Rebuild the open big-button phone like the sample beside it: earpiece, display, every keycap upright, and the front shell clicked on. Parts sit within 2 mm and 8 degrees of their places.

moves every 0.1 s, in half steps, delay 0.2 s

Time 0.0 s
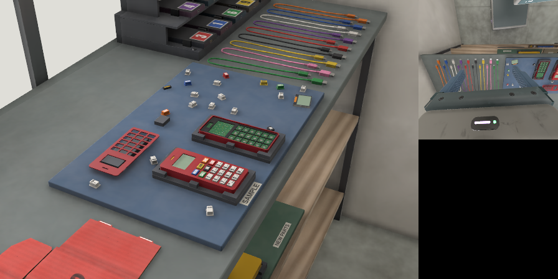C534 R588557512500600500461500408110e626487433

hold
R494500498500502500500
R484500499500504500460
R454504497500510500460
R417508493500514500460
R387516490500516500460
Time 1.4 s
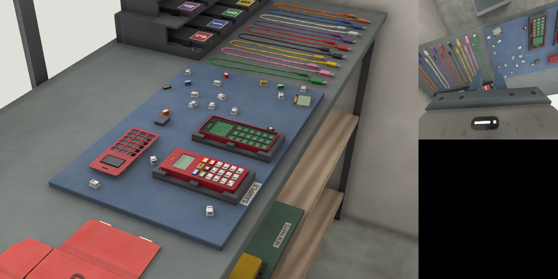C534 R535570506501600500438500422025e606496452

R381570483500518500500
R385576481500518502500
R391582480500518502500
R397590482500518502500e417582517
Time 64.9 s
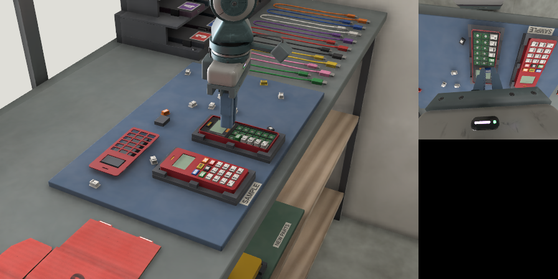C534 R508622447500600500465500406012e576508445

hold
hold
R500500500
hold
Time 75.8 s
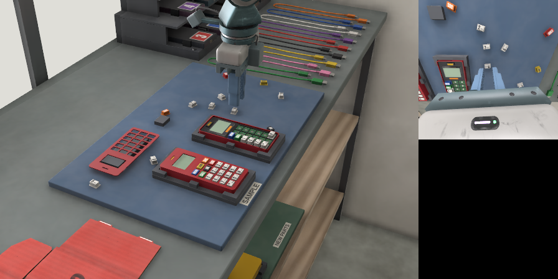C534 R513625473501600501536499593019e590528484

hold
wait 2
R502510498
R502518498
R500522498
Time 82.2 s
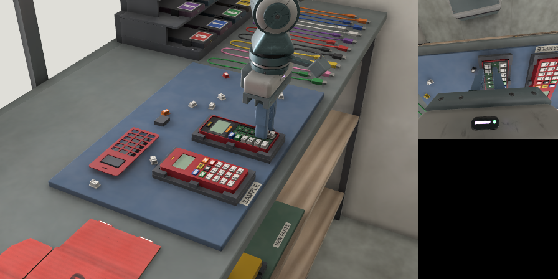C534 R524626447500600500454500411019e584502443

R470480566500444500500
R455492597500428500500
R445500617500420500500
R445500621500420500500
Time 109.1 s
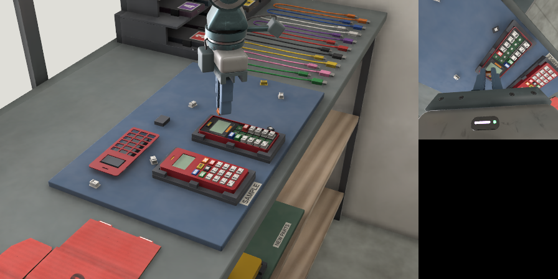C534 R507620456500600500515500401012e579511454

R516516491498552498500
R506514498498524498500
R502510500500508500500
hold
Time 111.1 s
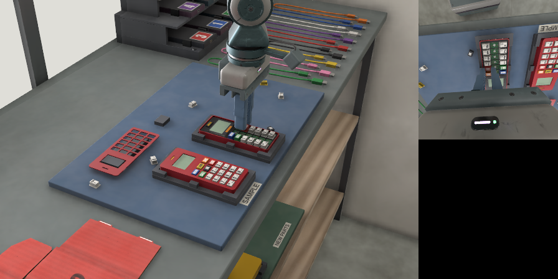C534 R514625452500600500454500411012e579507446

R500500500500500500510
R500500500500500500507
hold
hold
hold
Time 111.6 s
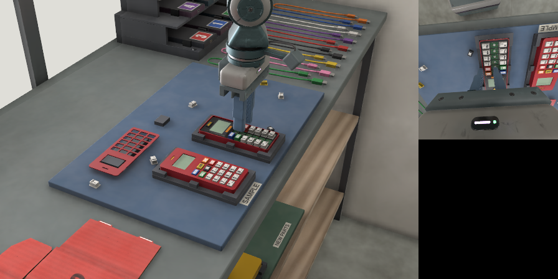C534 R514625452500600500454500411019e579507446

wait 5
R500490500
R502480502500504500495
R509472514500518500500
R518476529500536500500
R537484560500558500500
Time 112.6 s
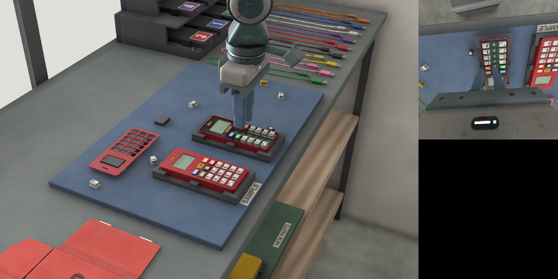C534 R514623452500600500453500411019e580506446

R555494589500576500500
R568500608500586500500e533490522
R568502610500588500500
R564508601500586500500
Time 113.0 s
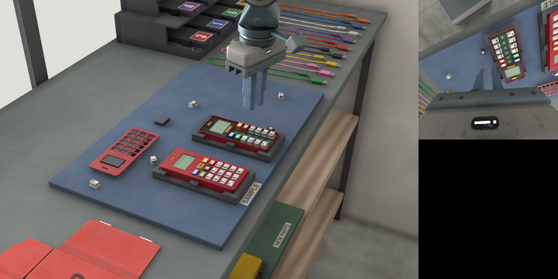C534 R521620463500600500424500435014e585503446

R553514585500580500500
R537522558500562500500
R520526533500540500500
R507522512500518500500
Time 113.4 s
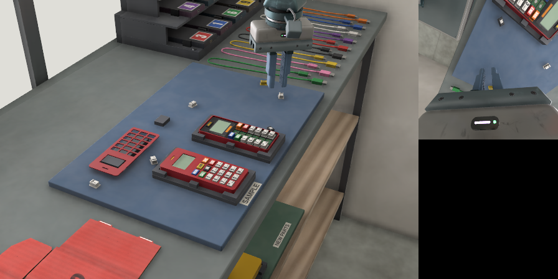C534 R534621484500600500400500490014e590502451

R500514502
hold
hold
hold
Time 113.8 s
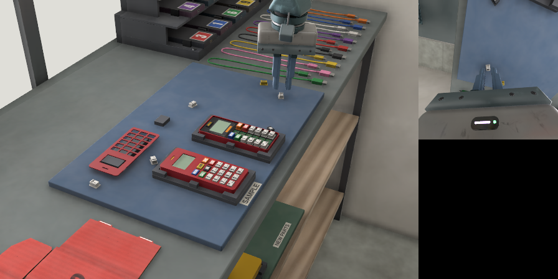C534 R537626488500600500400500509014e588504453

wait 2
R502510500
R502518500
R500522500
R500518500
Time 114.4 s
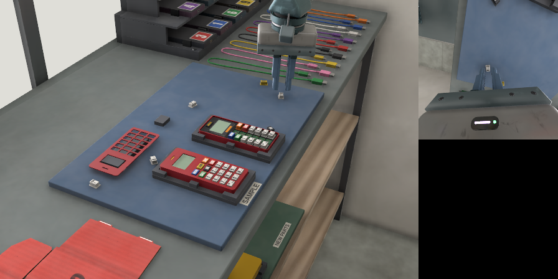C534 R537626488500600500400500508014e588504453

R500512500
R500506500
R500504500
hold
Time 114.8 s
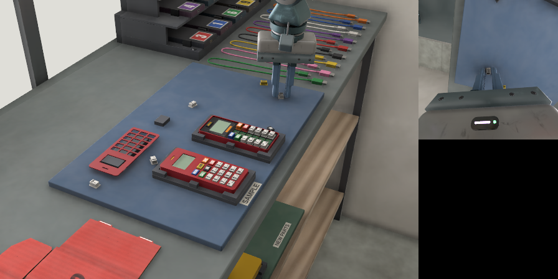C534 R537630488500600500400500508014e586506454

hold
R500498500500500500492
hold
hold
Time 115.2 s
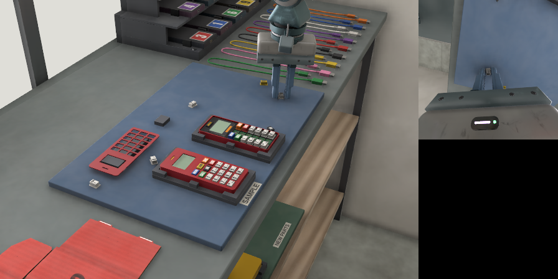C534 R537631488500600500400500508014e586506454

hold
R500500500500500500497
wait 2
R500490500500500498500
R500480500500496498500
R498468494500478498500
R495462482500454500500
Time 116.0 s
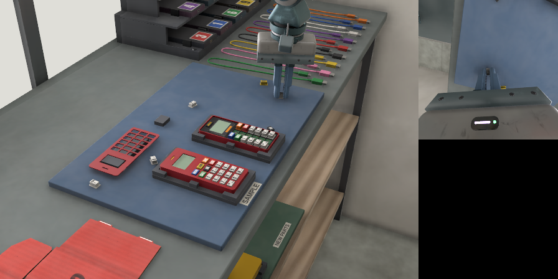C534 R537630488501600500400501508007e586506454

R488460461500424500500
R483464443500400500500
R478478433500388500500e518488497
R478492429498386498500e510496503
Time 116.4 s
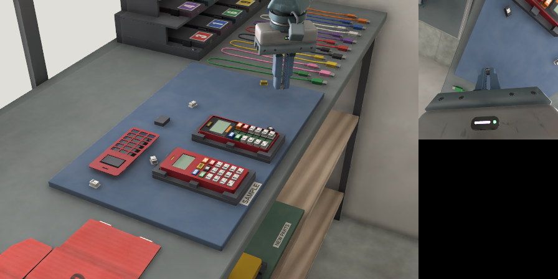C534 R536623484501600500403501478007e590502451

R478500429498388498500e502500506
R476500429500388500500e498502504
R476500429500388500500
R478500429498388500500
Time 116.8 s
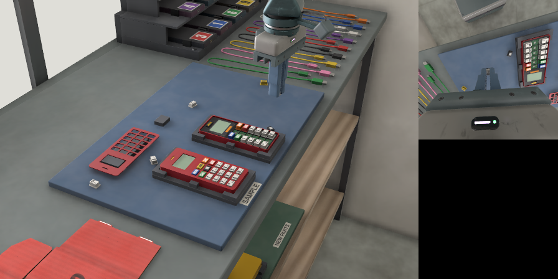C534 R531620470501600500448501414007e592501451

R476500429498388500500
R478500431498386500500
R480506435500388500500
R481510445500394500500
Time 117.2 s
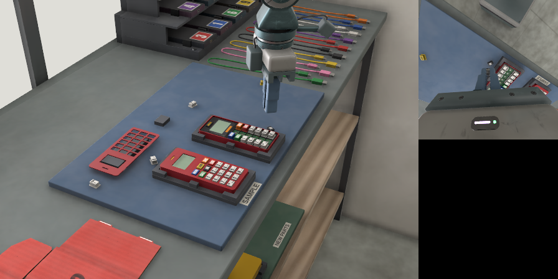C534 R526620456501600500525500403007e591502452

R488514463498420500500
R493516480498448500500
R498516494500476500500
R500510498
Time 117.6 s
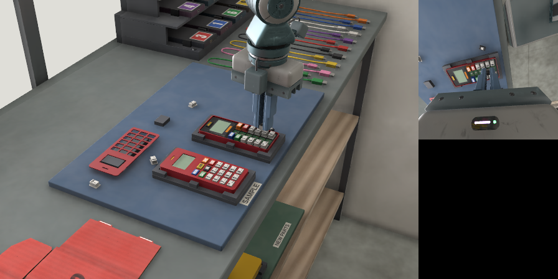C534 R522622444501600500583499444007e588505455

R500504500500498500500
hold
R500500500
hold
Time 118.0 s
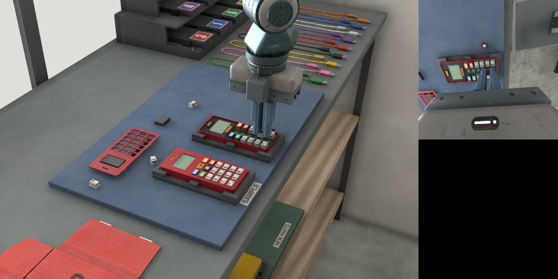C534 R522624443501600500589499454007e586507456

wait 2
R500506500500502500500
R500510500
R500512500e496508508
R500510500
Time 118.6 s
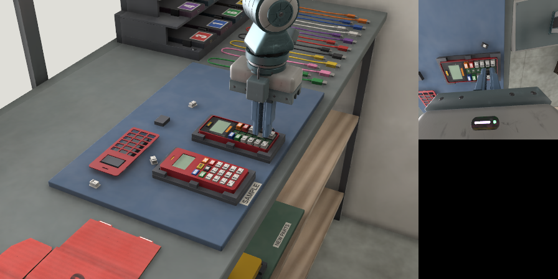C534 R522624443501600500589499454007e586507456

R500508500
R500504500500500500507
R500502500
hold
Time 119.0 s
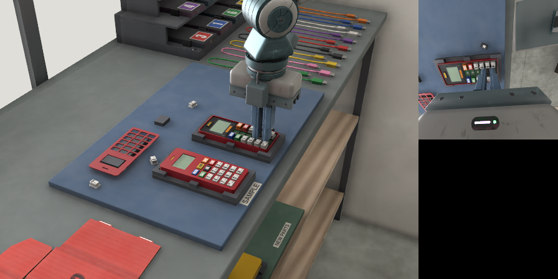C534 R522627443501600500589499453007e585508457

hold
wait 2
R500490500
R500480502
R493468510500502500500
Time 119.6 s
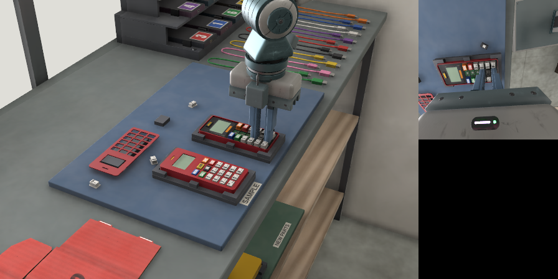C534 R522627443501600500589499453014e585508457

R481466521500506500500
R461478546500510500500
R442492567500514500500
R431500584500514500500
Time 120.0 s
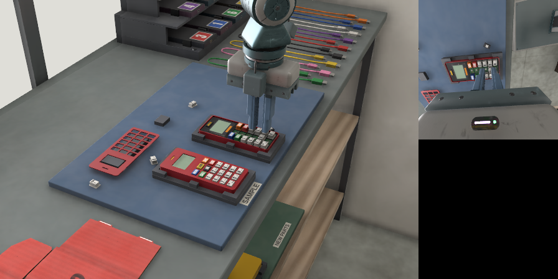C534 R520621445501600500588499452014e587507457

R427500586500514500500
R427500586500514502500
R427500584500516502500
R434506578502514500500
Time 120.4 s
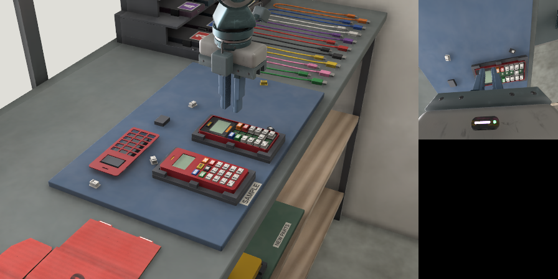C534 R507620461502600500583498444014e581515463

R444514565502514500500
R462524544500510500500
R479526525500506502500
R493520510e493518510
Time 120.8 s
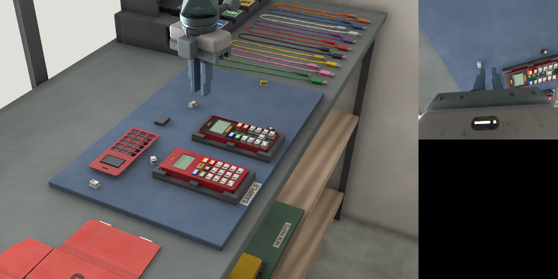C534 R494622477502600500576499435014e573526468

R498512502
hold
R500502500
hold
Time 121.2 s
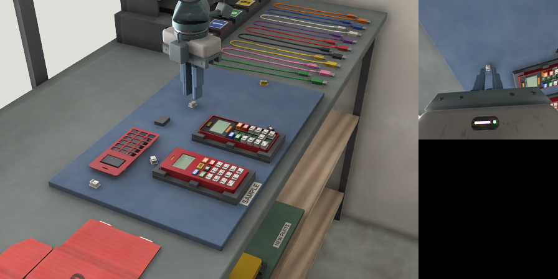C534 R491626480501600500575499434014e570531470

hold
hold
R500508500
R500518500
R502522500
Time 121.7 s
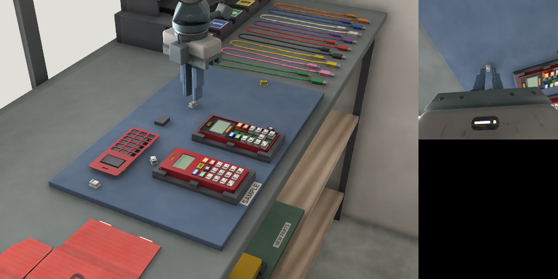C534 R491626480501600500575499433014e570531470

R502518500
R500512500
R498508500
hold
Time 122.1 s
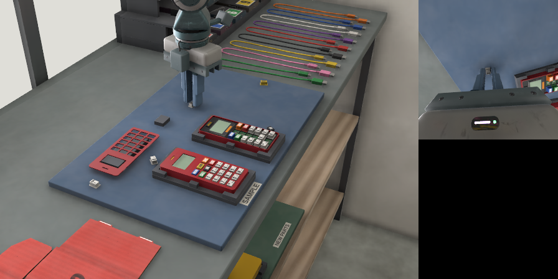C534 R491630480501600500575499433014e569533470

R500500500
R500500500500502500492
hold
R500500500500500500500
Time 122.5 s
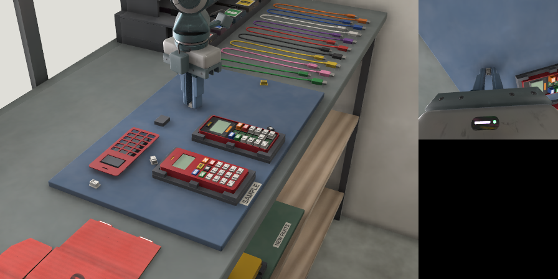C534 R491631480501600500575499433014e569533470

hold
hold
R500498500500500500497
R500498500500500500504
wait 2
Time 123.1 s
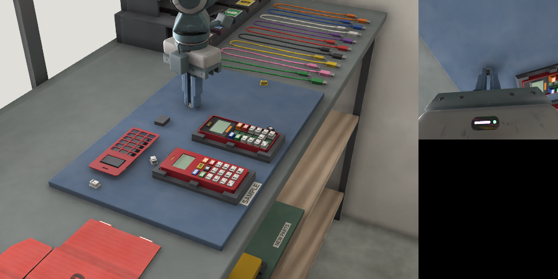C534 R491631480501600500574499433007e569533470

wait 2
R500492500
R502480498
R509468487500496500500
R522462473500492500500
R543460443500488500500
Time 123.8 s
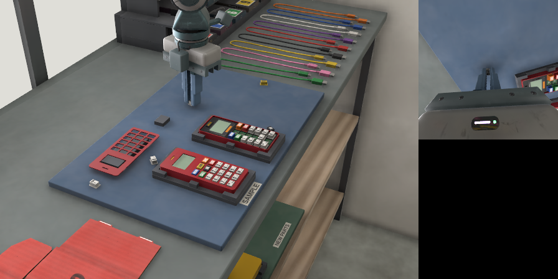C534 R491629480501600500574499433007e569532470

R563462416500484500500
R576476399500482500500
R578492397500480498500e544440469
R573504406500480498500
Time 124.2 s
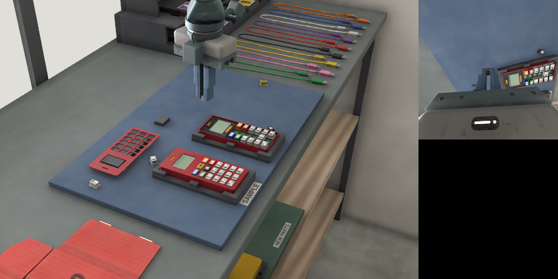C534 R499621470500600500579500439007e576521466

R562510420498482498500
R543516445498488498500
R522518471498492500500
R507516490500496500500
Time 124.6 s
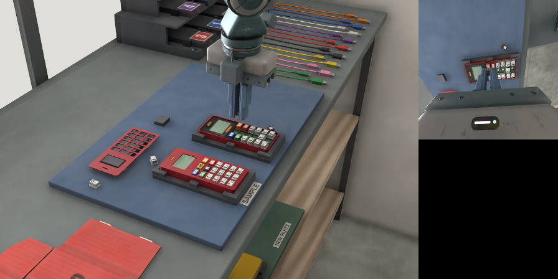C534 R514621450501600501587500451007e584510459

R502510496
hold
hold
hold
